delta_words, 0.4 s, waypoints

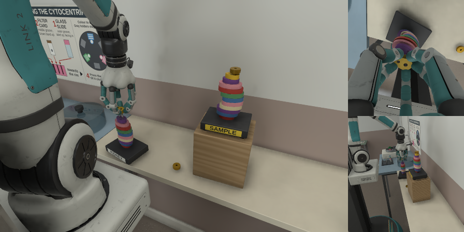R -185 333 620, -7 100 4, 41 7 -91, 24, tips 0 -20 146, 14 -4 146, 10 14 146, -13 18 145, -23 -7 146. Camera 523, -2 51 86, 100 3 0

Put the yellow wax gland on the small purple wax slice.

R down 15 close 15t500511495i487505492m490488492r510486491l522503488
